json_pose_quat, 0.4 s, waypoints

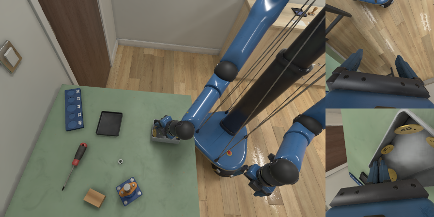R 600 -247 40, -3 -61 -79, 4 79 -61, 8. L 507 202 74, 0 0 -100, 0 100 0, 94. Base. Camera 904 -8 813, -42 -33 -85, -73 68 10
{"right": {"position": [0.600, -0.247, 0.040], "rotation": [0.006, -0.023, -0.947, 0.321], "gripper": 0.008}, "left": {"position": [0.507, 0.202, 0.074], "rotation": [0.000, 0.000, -1.000, 0.000], "gripper": 0.094}, "base": [0.000, 0.000, 0.000]}

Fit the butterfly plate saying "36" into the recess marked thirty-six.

{"right": {"position": [0.600, -0.248, 0.037], "rotation": [0.006, -0.023, -0.956, 0.293], "gripper": 0.009}, "base": [0.000, 0.000, 0.001]}
